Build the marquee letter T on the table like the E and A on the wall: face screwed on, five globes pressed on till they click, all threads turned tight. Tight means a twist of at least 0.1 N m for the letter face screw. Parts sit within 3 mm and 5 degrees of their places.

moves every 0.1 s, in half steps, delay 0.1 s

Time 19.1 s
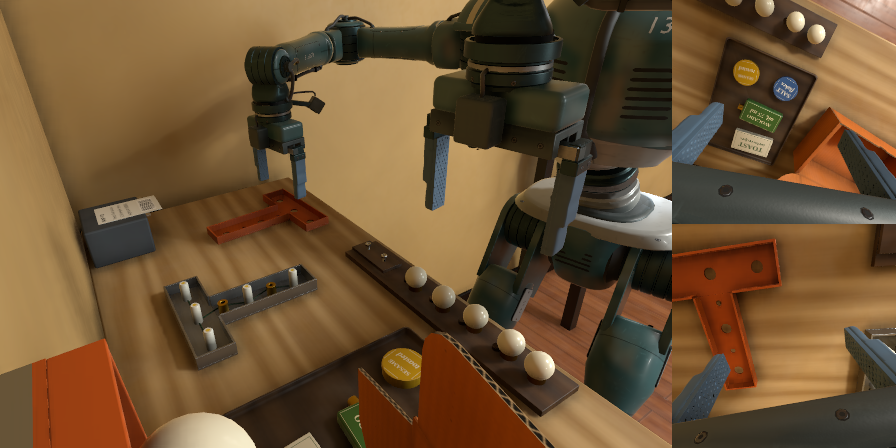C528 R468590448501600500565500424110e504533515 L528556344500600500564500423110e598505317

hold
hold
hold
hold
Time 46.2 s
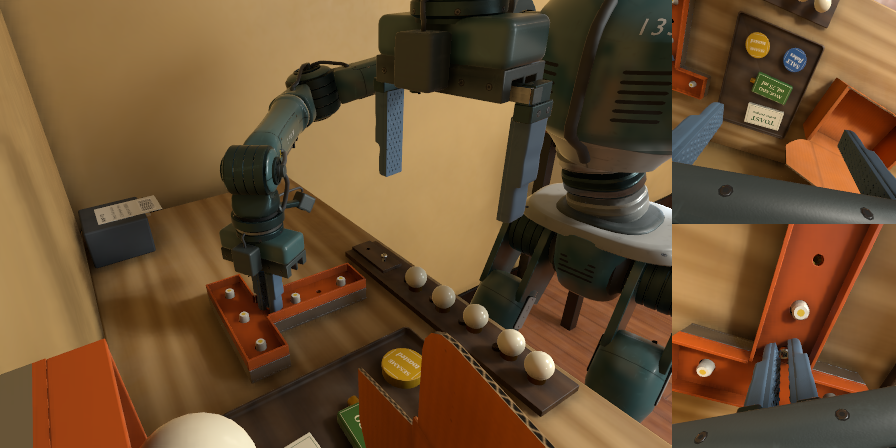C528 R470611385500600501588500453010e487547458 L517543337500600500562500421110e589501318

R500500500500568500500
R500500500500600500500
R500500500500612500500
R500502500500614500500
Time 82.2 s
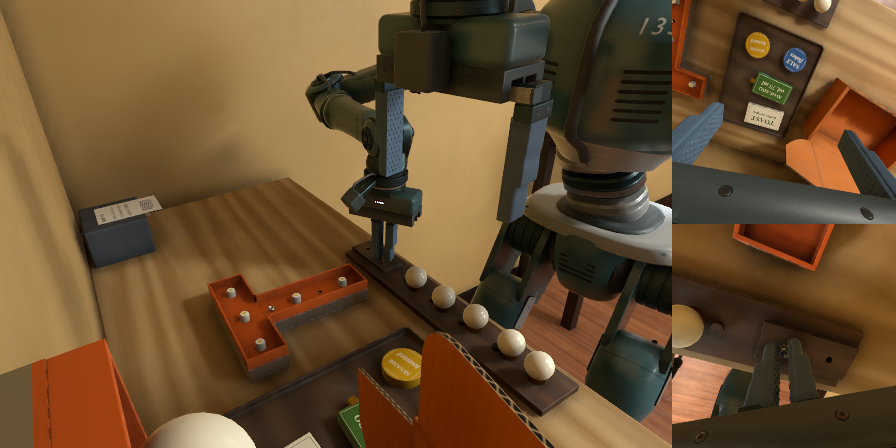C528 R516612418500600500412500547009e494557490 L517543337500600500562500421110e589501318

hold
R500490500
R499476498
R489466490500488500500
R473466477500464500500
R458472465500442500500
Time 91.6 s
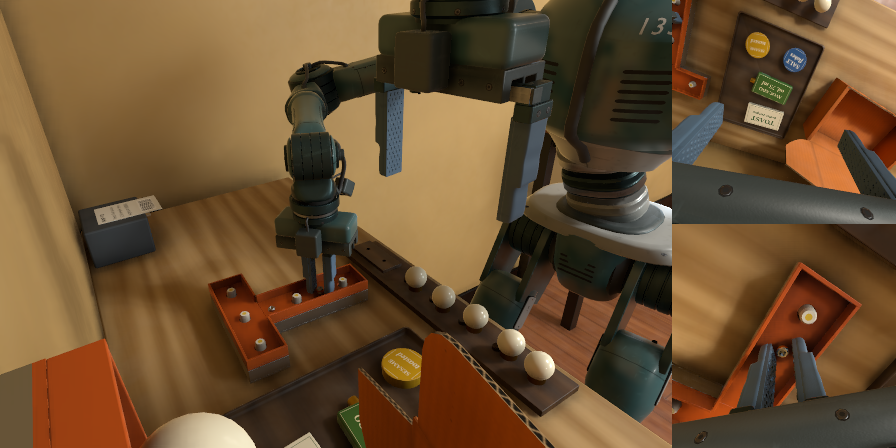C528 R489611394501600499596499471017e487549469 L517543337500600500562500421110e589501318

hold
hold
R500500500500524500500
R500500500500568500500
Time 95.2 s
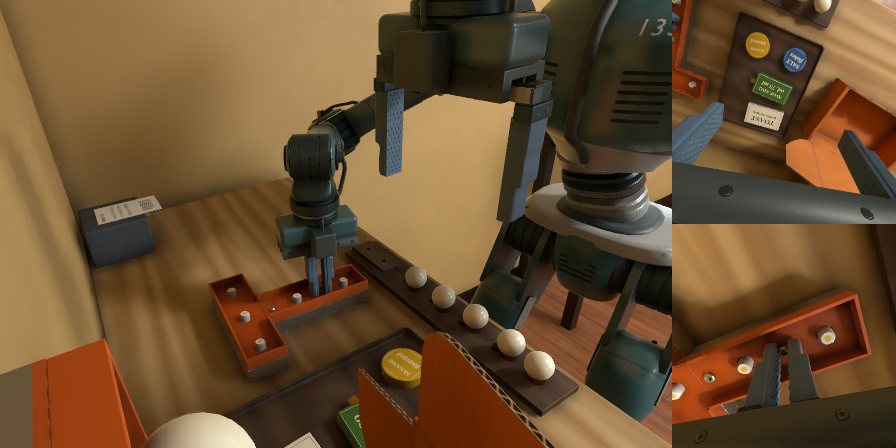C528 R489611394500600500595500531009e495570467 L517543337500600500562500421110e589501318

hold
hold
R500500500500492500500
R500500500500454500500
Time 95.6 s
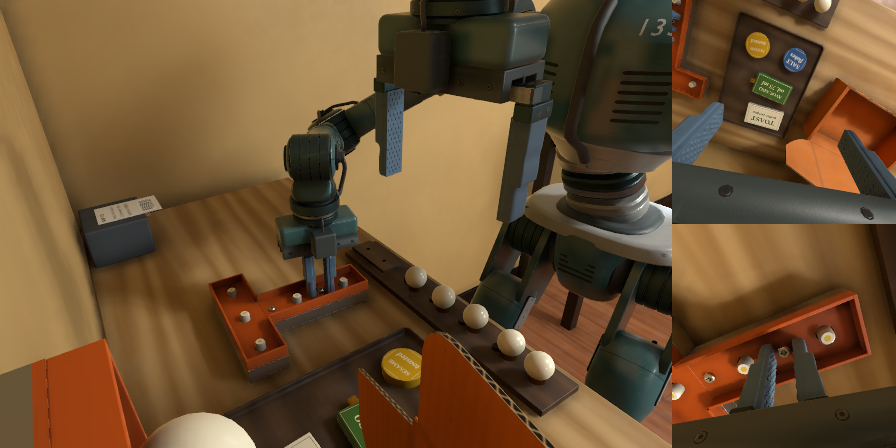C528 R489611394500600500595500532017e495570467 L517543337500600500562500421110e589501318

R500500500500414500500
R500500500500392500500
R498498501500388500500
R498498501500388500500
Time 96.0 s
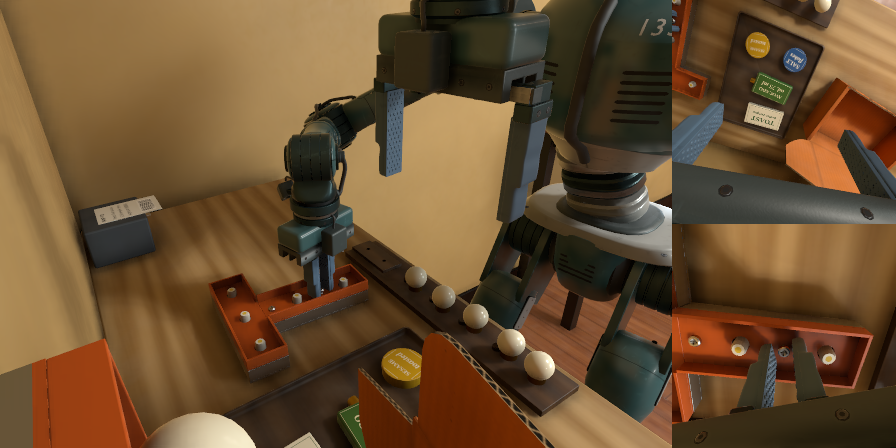C528 R489611394500600500560500580017e494567468 L517543337500600500562500421110e589501318

R500500500500388500500
R500500500500388500500
R500500500500388500500
R500500500500386500500
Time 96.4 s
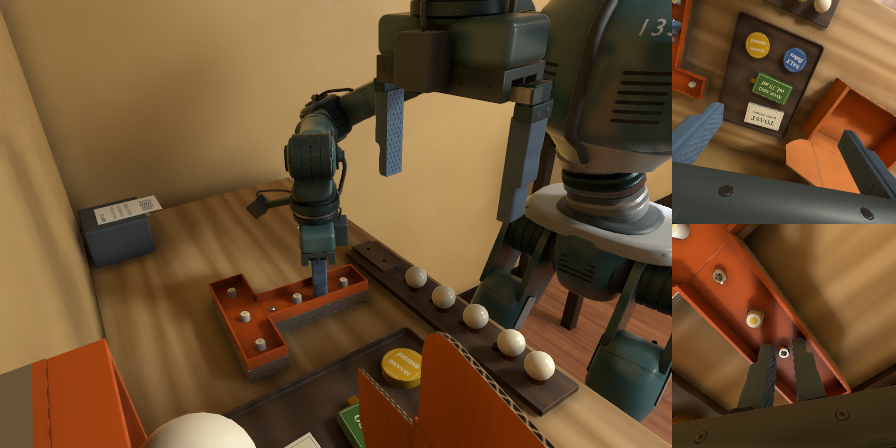C528 R489611394500600500483500599017e492563469 L517543337500600500562500421110e589501318

R500500500500386500500
R500500500500388500500
R500500500500388500500
R500500500500388500500
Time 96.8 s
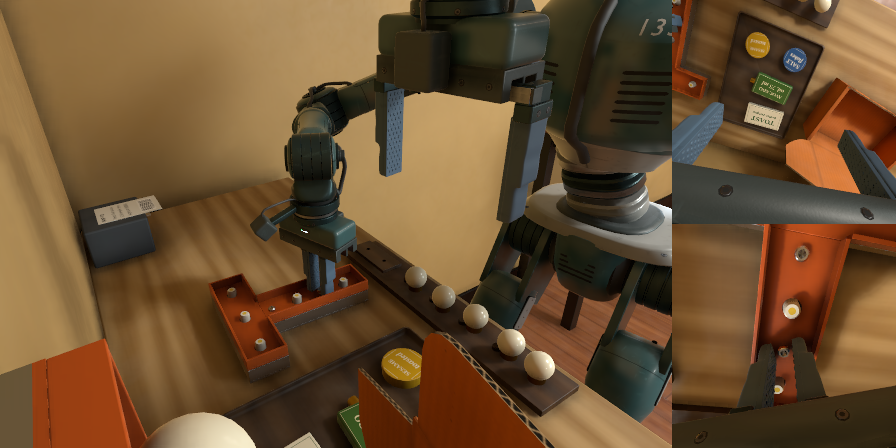C528 R489611394500600500417500555017e490559469 L517543337500600500562500421110e589501318

R500500500500388500500
R500500500500388500500
R500500500500386500500
R500500500500388500500
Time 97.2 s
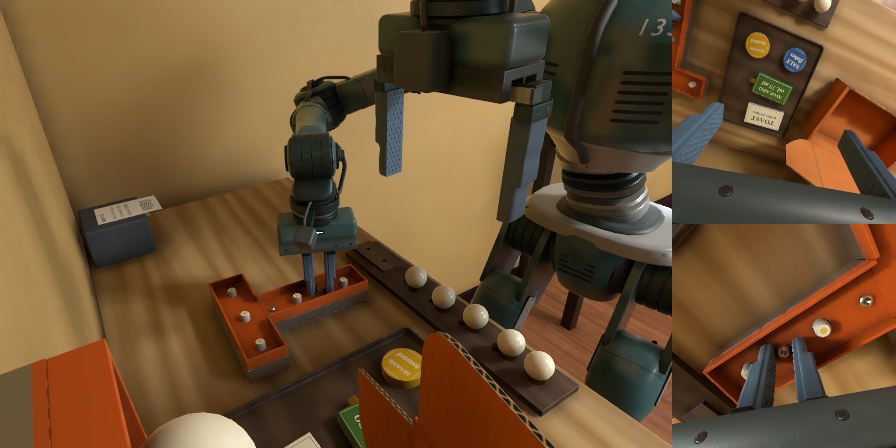C528 R489611394500600499403500478017e489556470 L517543337500600500562500421110e589501318

R500498500500388500500
R500500500501388502500
R500500500501386502500
R500500500502388499500
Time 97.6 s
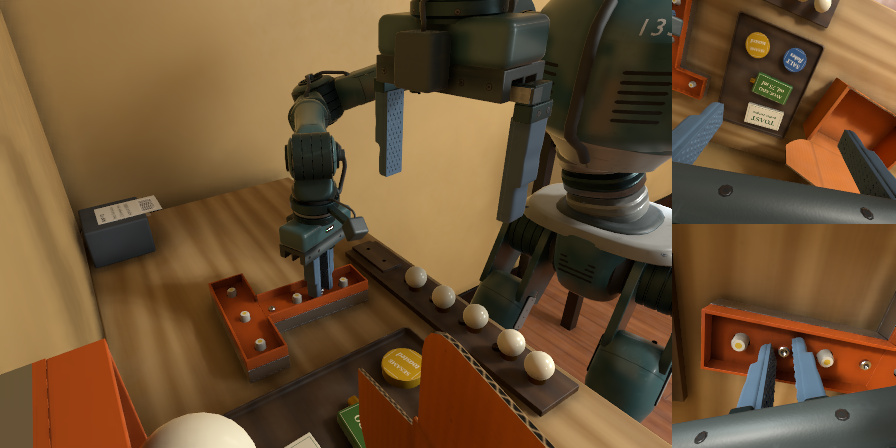C528 R489611394500600499449499414017e489554470 L517543337500600500562500421110e589501318

R500500500502388499500
R500500500500388500500
R500500500500388500500
R500500500500386500500
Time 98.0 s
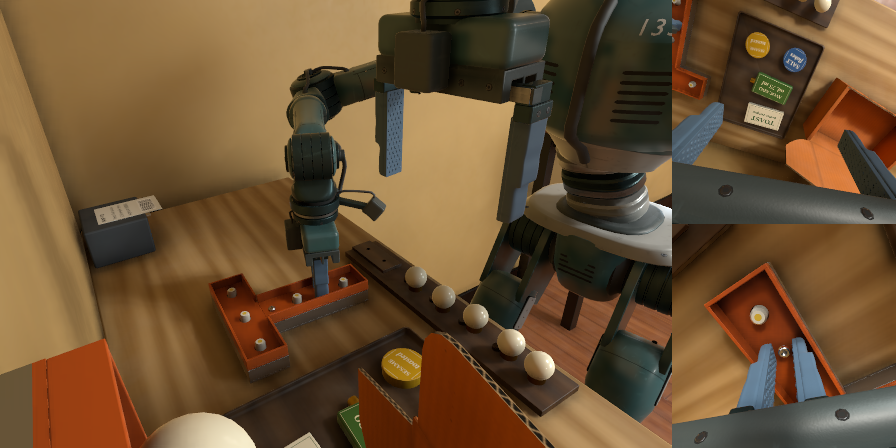C528 R489611394500600499528499404017e488552470 L517543337500600500562500421110e589501318

R500500500500388500500
R500500500500388500500
R500500500501396502500
R500498500501432502500
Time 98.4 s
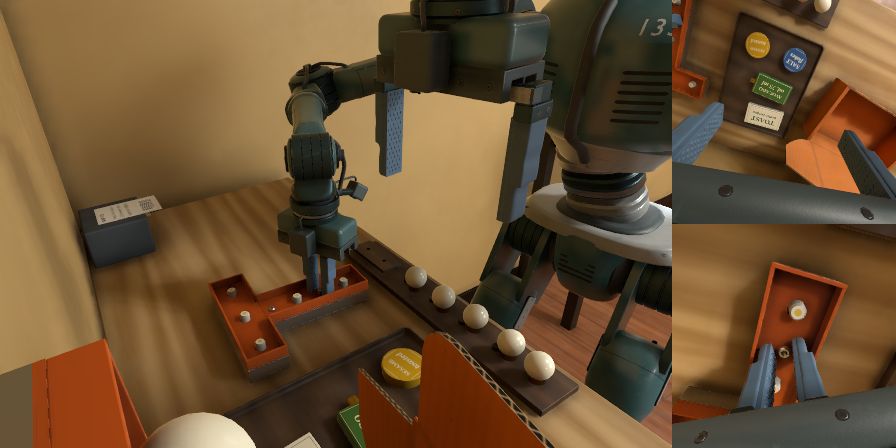C528 R489611394500600499589499454017e487550470 L517543337500600500562500421110e589501318

hold
hold
hold
R499502498
R499504498500500500483
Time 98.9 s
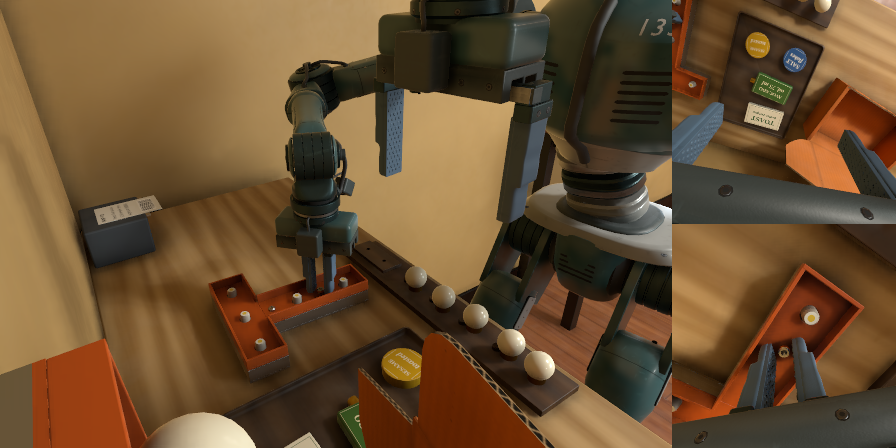C528 R489611394500600500596500473017e487549470 L517543337500600500562500421110e589501318

hold
hold
hold
R500500500500508500500
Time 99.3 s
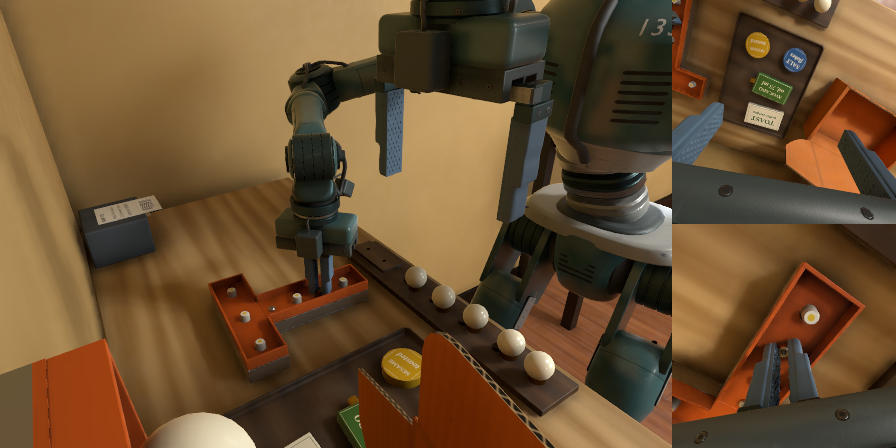C528 R489611394500600500596500473010e487549469 L517543337500600500562500421110e589501318

R500502500500546500500
R500502500499586498500
R500502500499606498500
R500502500500612500500
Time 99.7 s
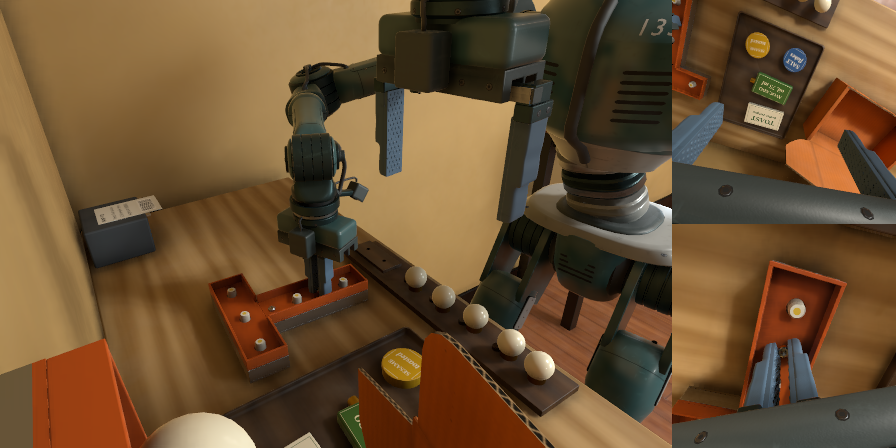C528 R489611394500600500577500436010e487550469 L518543337500600500562500421110e589501318

R500502500500612500500
R502502499499612498500
R502502499498612501500
R502502499498612501500e502506503
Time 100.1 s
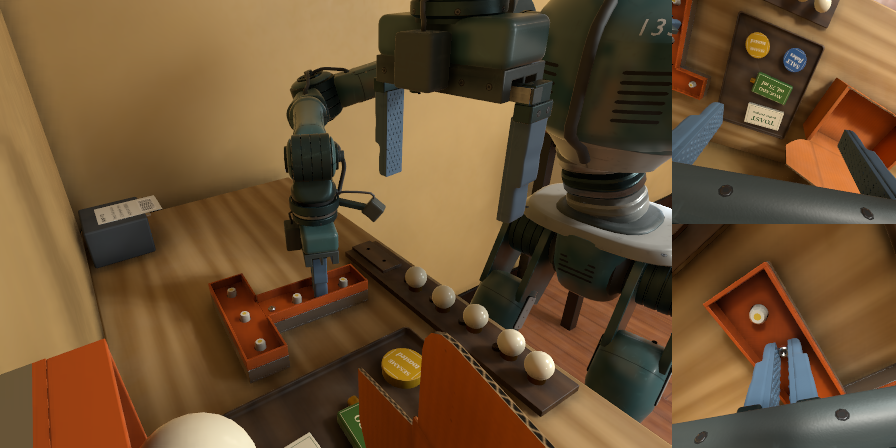C528 R489611394500600500507500400010e488552469 L517543337500600500562500421110e589501318

R502502499497612499500
R502502499499612498500
R502502499499612498500
R502502499498614501500
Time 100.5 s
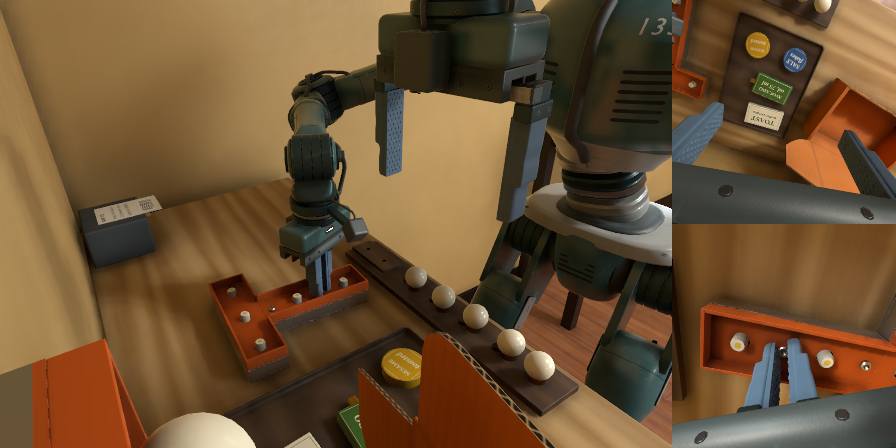C528 R489611394500600500441500419010e489554470 L517543337500600500562500421110e589501318

R502502499498612501500
R501502497499612498500
R499502498499612498500
R499502498498614501500
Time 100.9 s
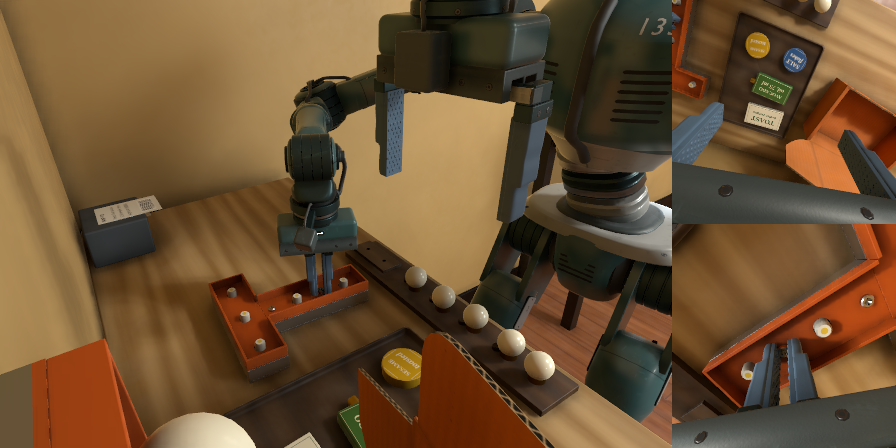C528 R489611394500600500400500497010e489557470 L518543337500600500562500421110e589501318

R500502500498612501500
R500502500500612500500
R498502501500614500500
R498502501500614500500
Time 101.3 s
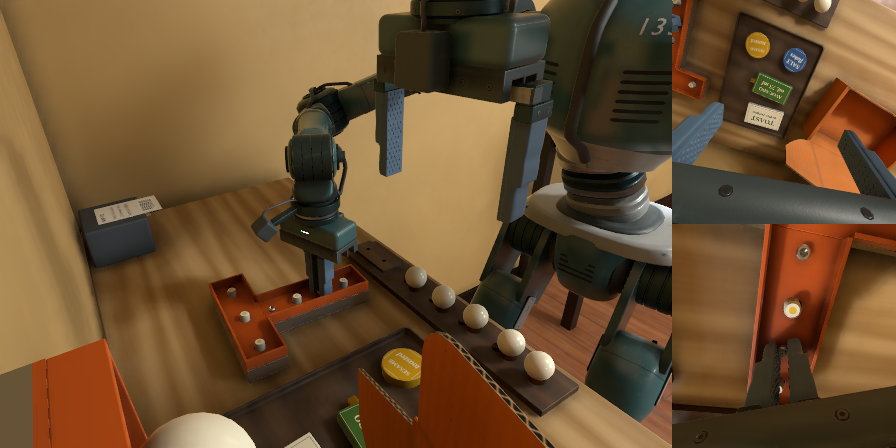C528 R489611394500600500429500571010e491560469 L518543337500600500562500421110e589501318

R498504501500614500500
R500504500500612500500
R498504501500612500500
R498502501500612500500
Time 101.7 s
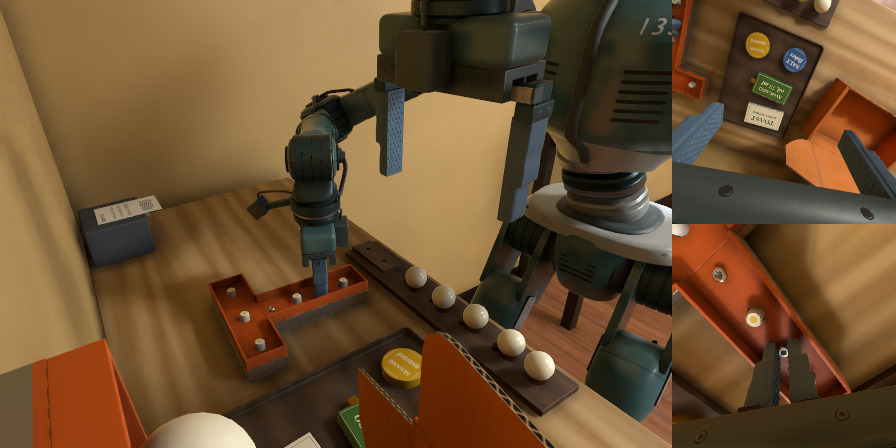C528 R489611394500600500503500600010e492563469 L518543337500600500562500421110e589501318

R498504501500614500500
R498502501500612500500
R498502501500612500500
R498502501500606500500
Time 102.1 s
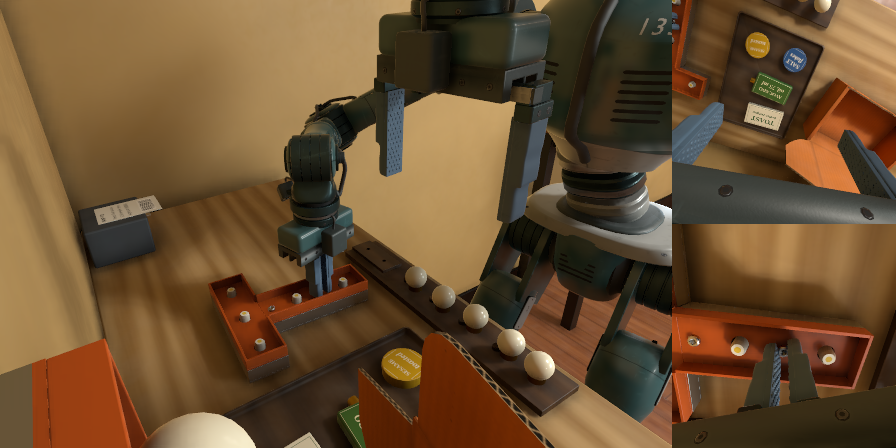C528 R489611394500600500574500567010e494567468 L518543337500600500562500421110e589501318

R500502500500568500500
R500502500500526500500
hold
hold
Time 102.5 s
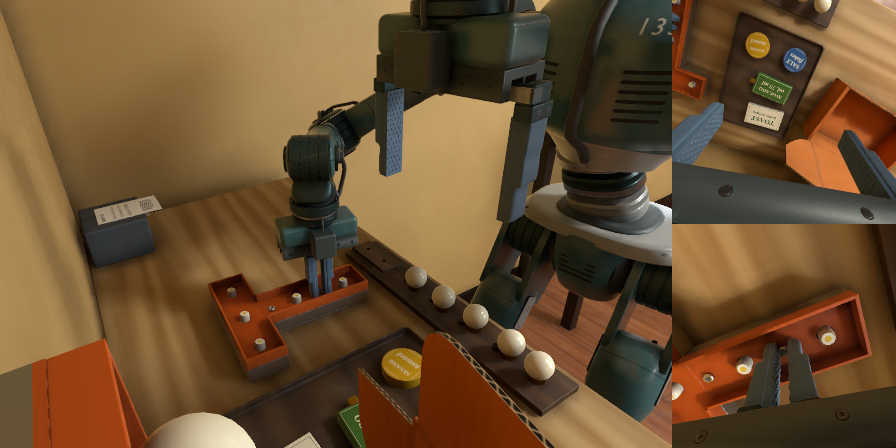C528 R489611394500600500595500532010e496570467 L517543337500600500562500421110e589501318

R501502502500498500510
R501502502500498500508
R500500500
hold
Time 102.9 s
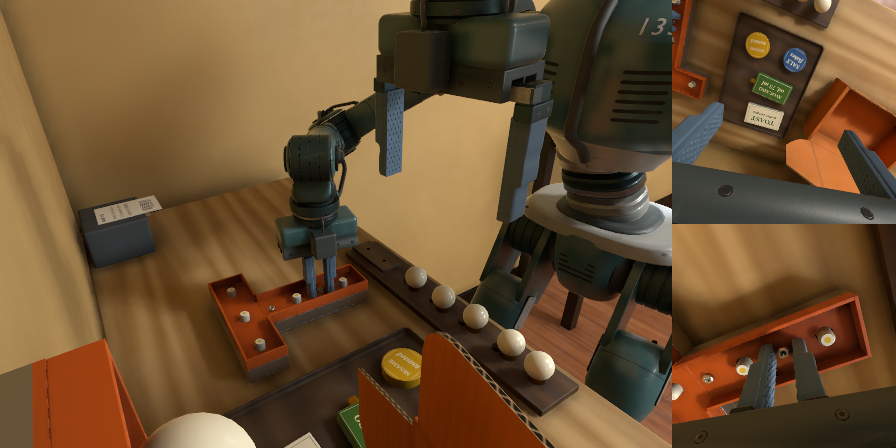C528 R489611394500600500595500532017e496570468 L517543337500600500562500421110e589501318

R500500500500492500500
R500500500500456500500
R500500500500414500500
R500498500500392500500
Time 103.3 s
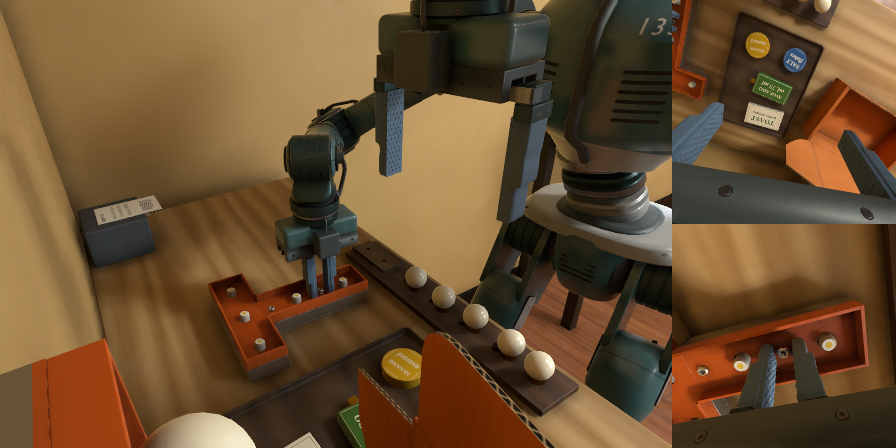C528 R489611394500600500590500543018e495569468 L517543337500600500562500421110e589501318

R498498501501388502500
R498498501500388500500
R500500500500388500500
R500500500500388500500
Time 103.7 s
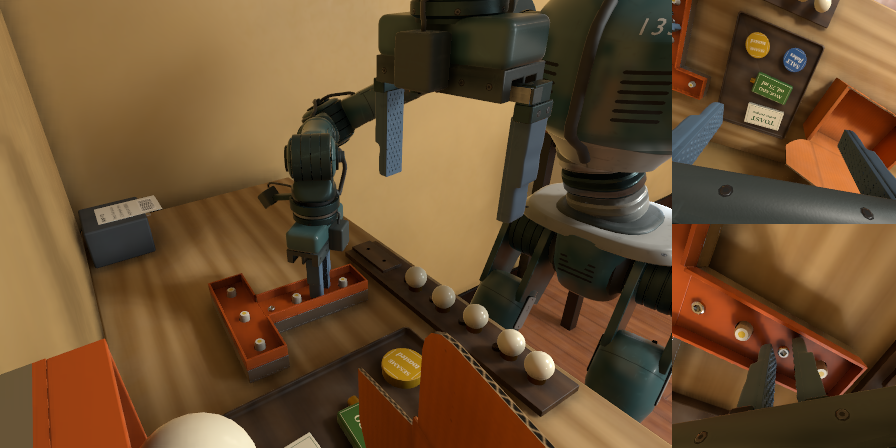C528 R489611394500600500523500597018e493565469 L517543337500600500562500421110e589501318

R500500500500388500500
R500500500500388500500
R500500500500388500500
R500498500500388500500
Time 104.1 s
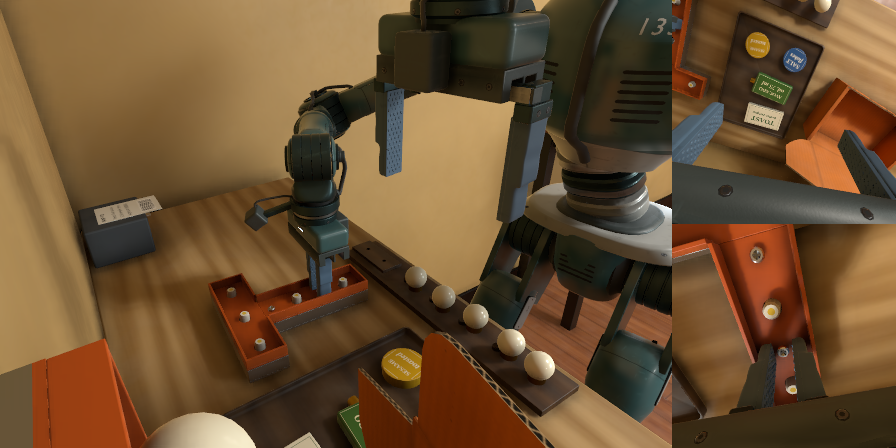C528 R489611394500600500445500583018e491561469 L517543337500600500562500421110e589501318

R500498500500388500500
R500500500503388501500
R499500498501388502500
R501500497500388500500
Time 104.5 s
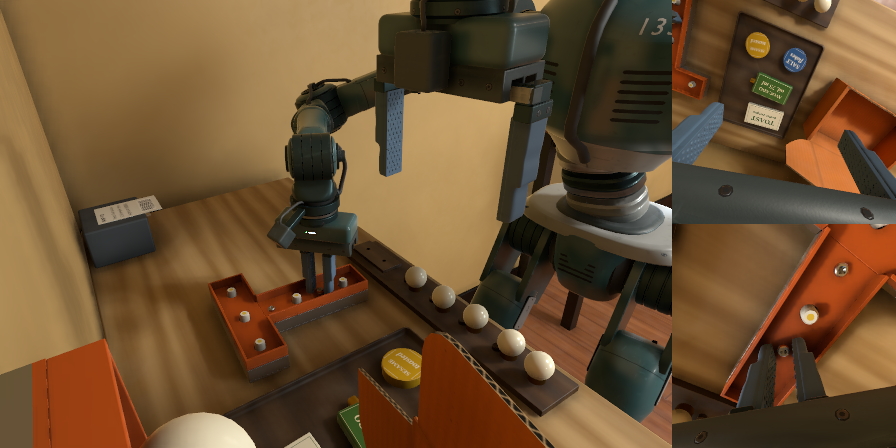C528 R489611394499600500402499518018e490558470 L517543337500600500562500421110e589501318

R500500500502388499500
R501500502502388499500
R500500500500386500500
R500500500500388500500
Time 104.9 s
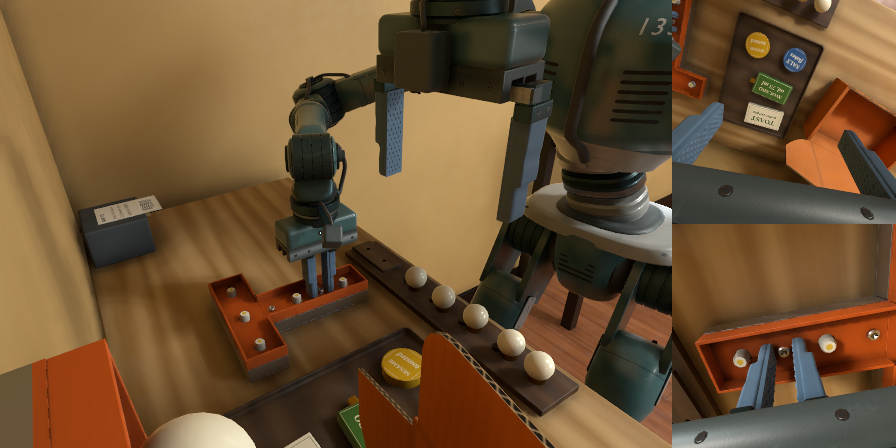C528 R489611394500600500419500441018e489555470 L517543337500600500562500421110e589501318

R500500500500388500500
R500500500502386499500
R500500500502388499500
R500500500500388500500
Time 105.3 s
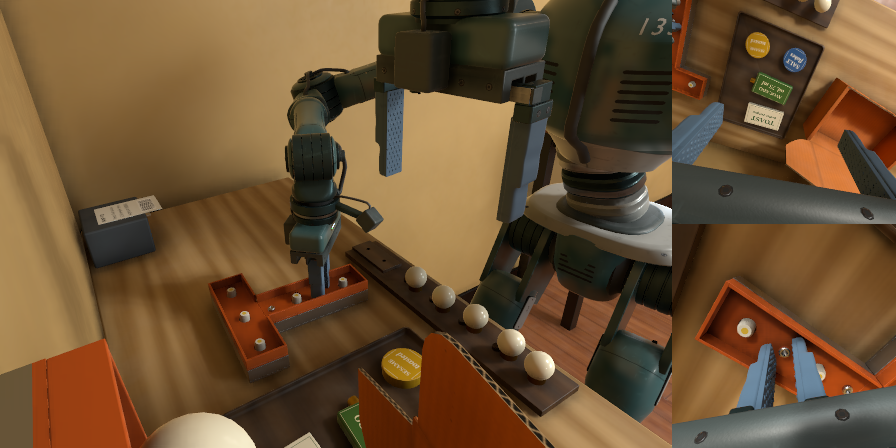C528 R489611394500600500488500401018e488553470 L517543337500600500562500421110e589501318

R500500500500388500500
R500500500501388502500
R500500500501388502500
R500500500502388499500
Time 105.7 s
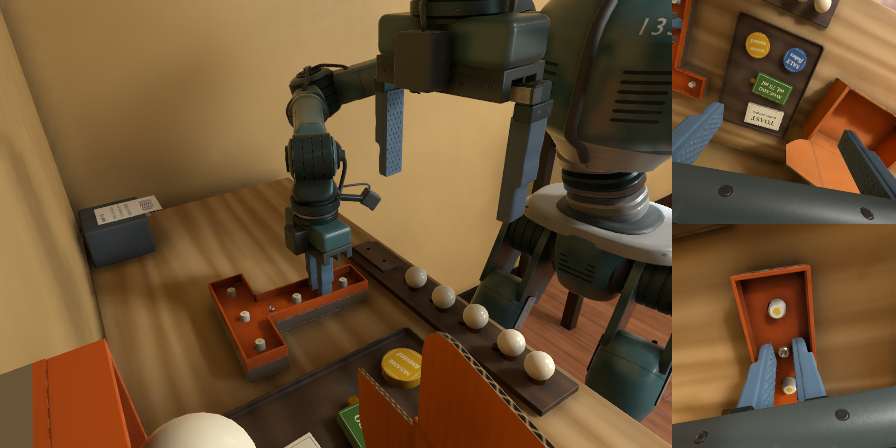C528 R489611394499600499563500422018e488550470 L517543337500600500562500421110e589501318

R500500500502394499500
R499500498500432500500
R500500500
hold
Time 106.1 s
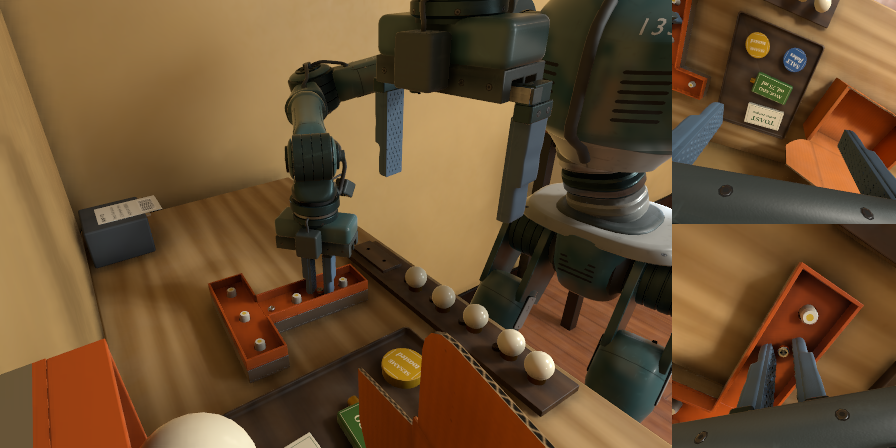C528 R489611394500600500596500472018e487549469 L517543337500600500562500421110e589501318

hold
R500500500500500500483
hold
hold
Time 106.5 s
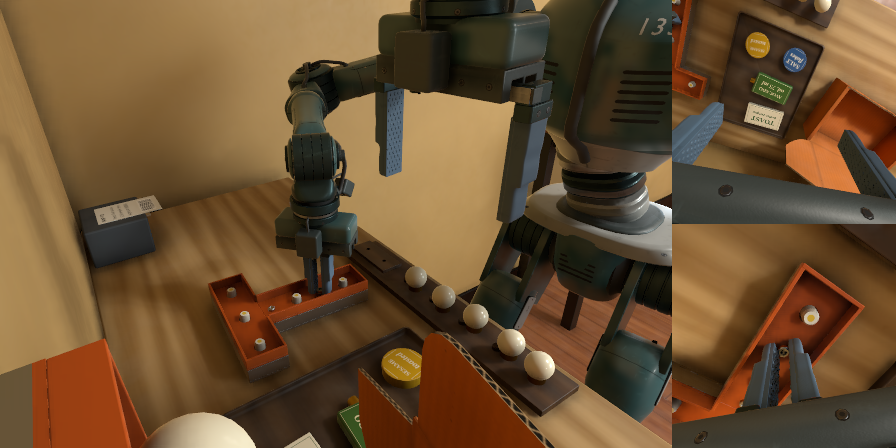C528 R489611394500600500596500472010e487549469 L517543337500600500562500421110e589501318

hold
R500500500500524500500
R500502500500568500500
R500502500500600500500
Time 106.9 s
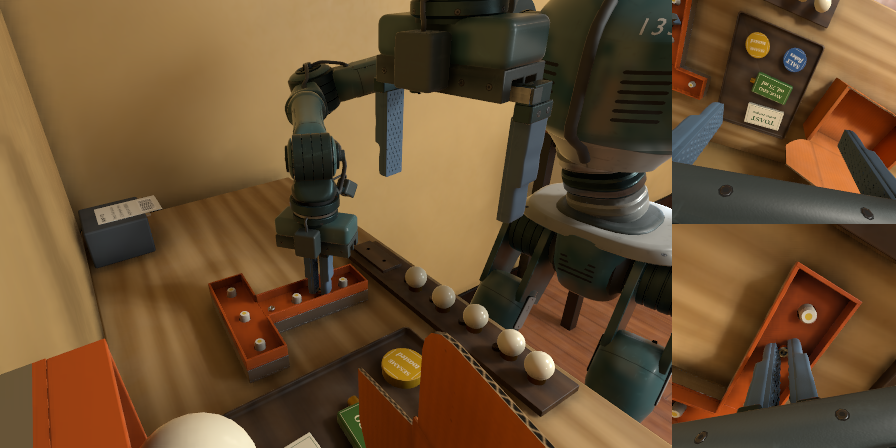C528 R489611394500600500592500461009e487549469 L517543337500600500562500421110e589501318

R500502500500610500500
R500502500498612501500
R500502500498612501500
R500502500497612499500
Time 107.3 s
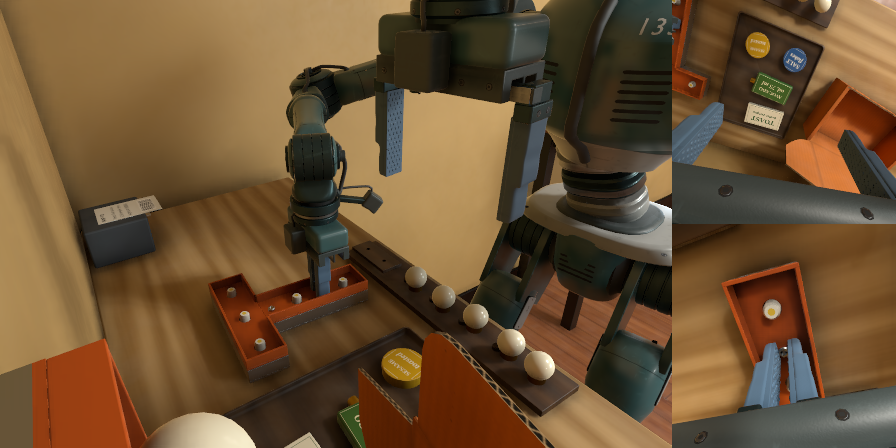C528 R489611394500600500546500411009e488551469 L517543337500600500562500421110e589501318

R500502500499612498500e501506502
R500502500499612498500
R500502500500614500500
R500502500498614501500
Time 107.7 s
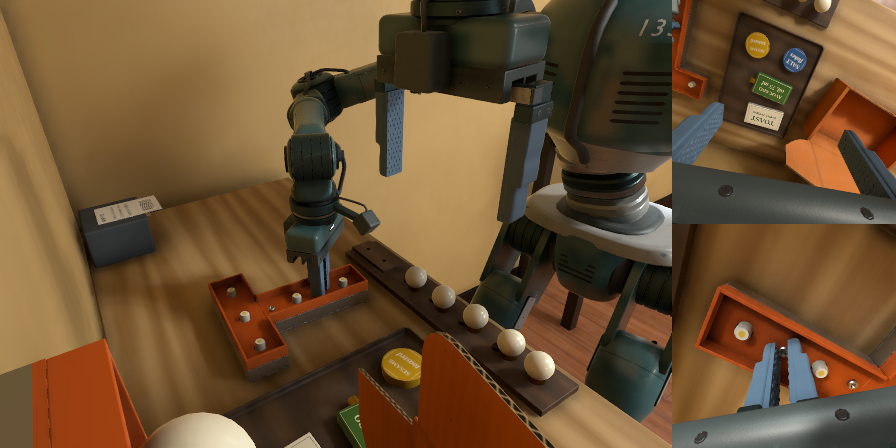C528 R489611394500600500458500409009e488553470 L518543337500600500562500421110e589501318

R500502500498612501500
R500502500498612501500
R500502500500612500500
R500502500500612500500
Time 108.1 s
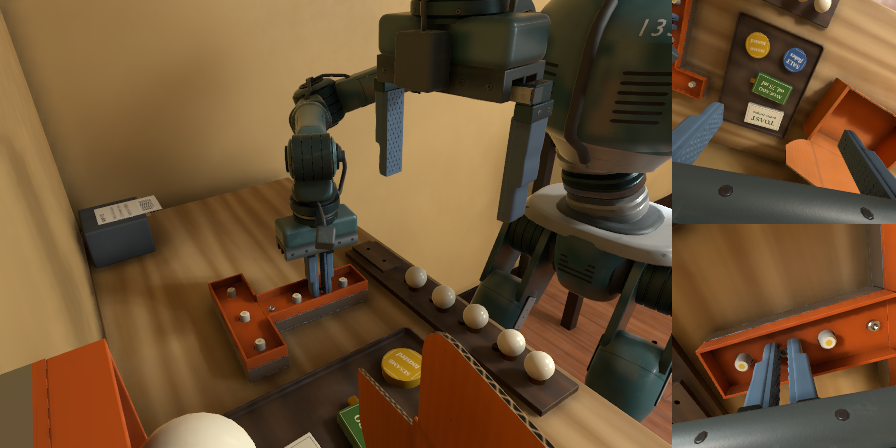C528 R489611394500600500405500468009e489555470 L518543337500600500562500421110e589501319

R500502500498612501500
R500502500498612501500
R500502500498612501500
R500502500500614500500
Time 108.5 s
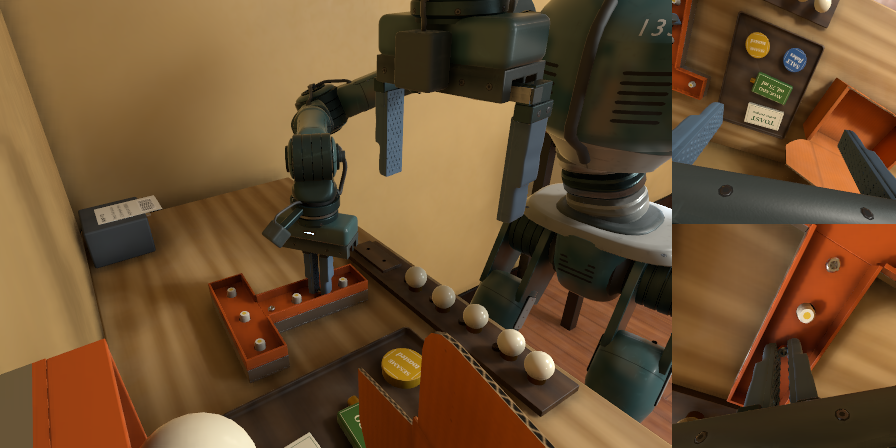C528 R489611394500600500412500547009e490558470 L517543337500600500562500421110e589501319

R500502500500612500500
R500502500500612500500
R500502500498612501500
R500502500498614501500
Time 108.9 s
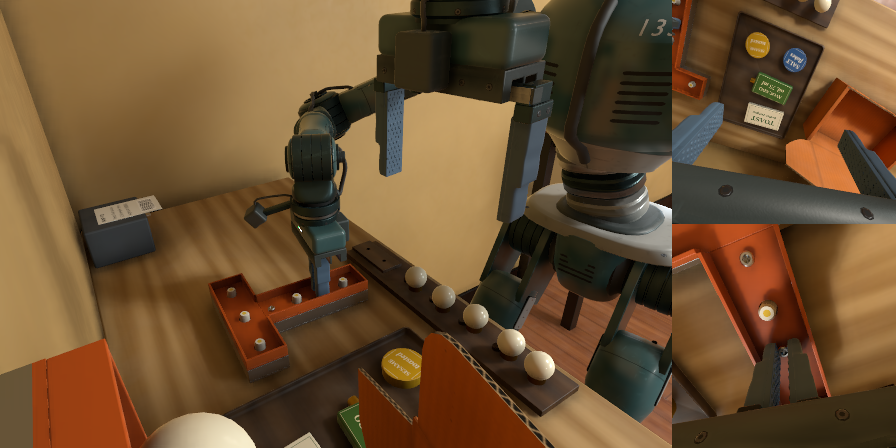C528 R489611394500600500473500596009e491562469 L518543337500600500562500421110e589501319

R500502500497612499500
R500502500499612498500
R500502500500612500500
R500502500500612500500
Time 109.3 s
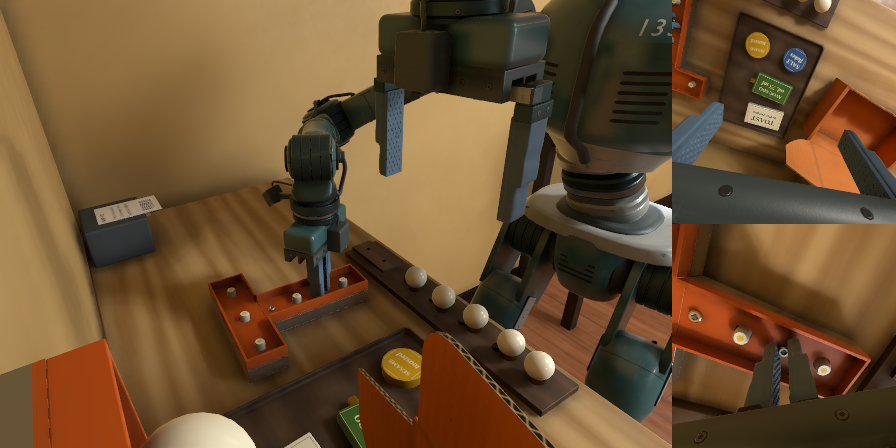C528 R489611394500600500551500586009e493565469 L518543337500600500562500421110e589501319

R500502500500612500500
R500502500498588501500
R501500502500544500500
R501500502500514500500
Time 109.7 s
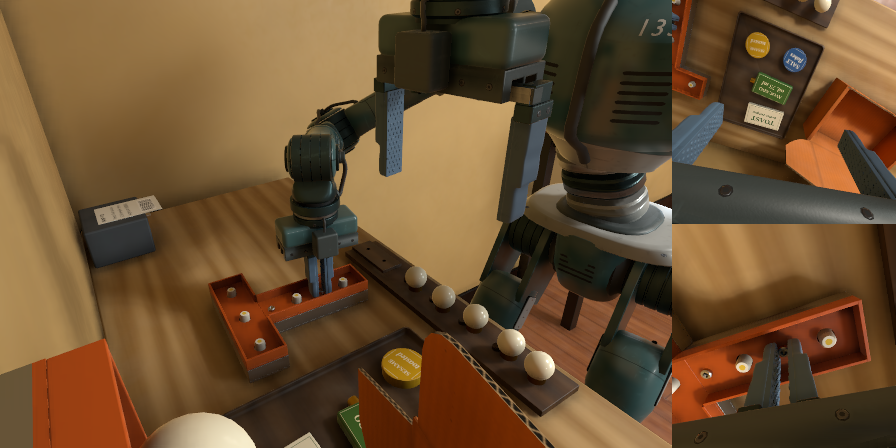C528 R489611394500600500594500534009e495569468 L518543337500600500562500421110e589501319

hold
R500500500
R500500500500498500510
R500500500500498500508
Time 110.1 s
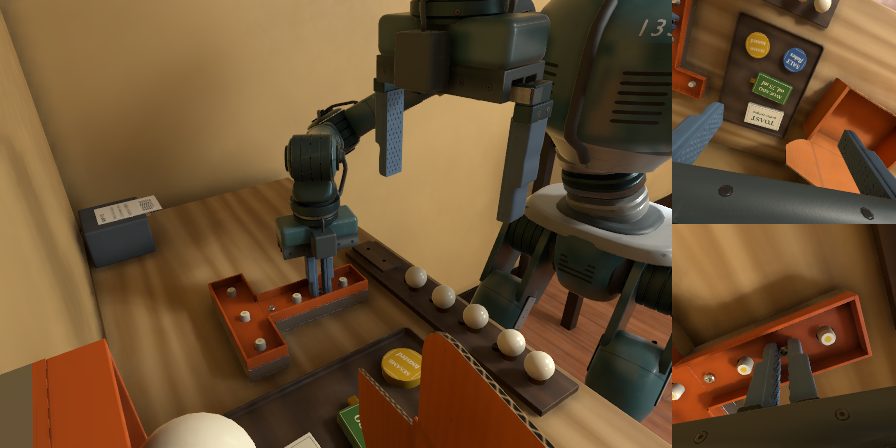C528 R489611394500600500595500532010e495570468 L517543337500600500562500421110e589501319

hold
hold
R500500500500476500500
R500500500500434500500
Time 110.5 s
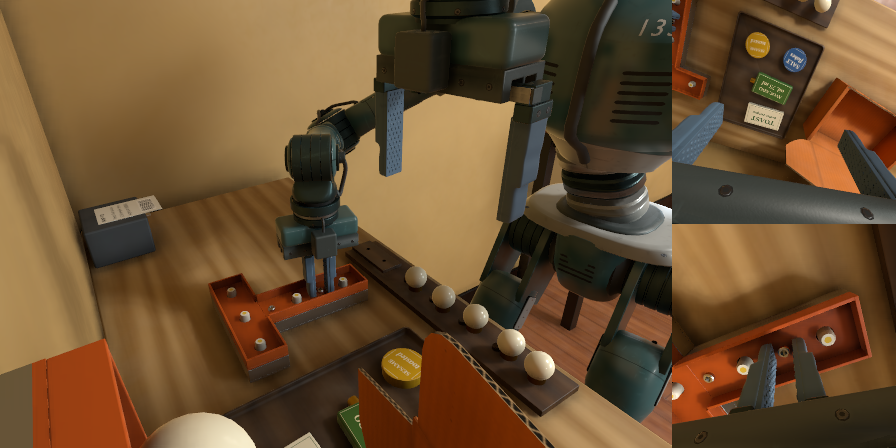C528 R489611394500600500594500534017e495570468 L517543337500600500562500421110e589501319

R500500500502402499500
R498498501502390499500
R498498501500386500500
R500498500500388500500
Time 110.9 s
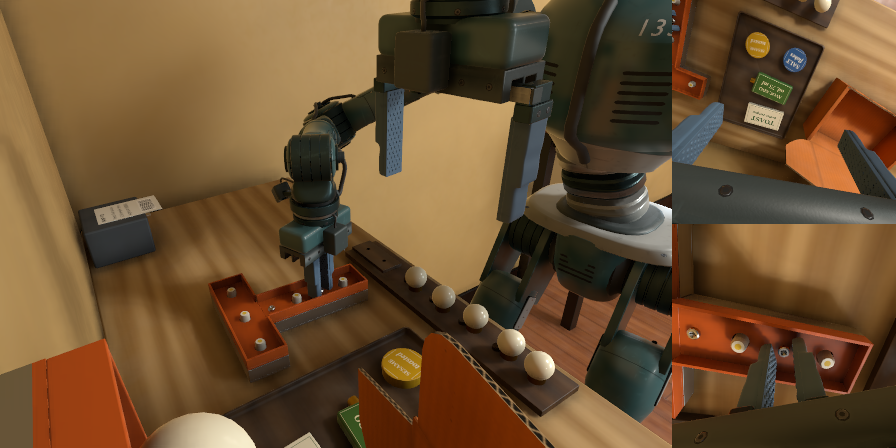C528 R489611394500600500551500586017e493566468 L517543337500600500562500421110e589501319

R500500500500388500500
R499500498500388500500
R500500500502386499500
R500500500502388499500
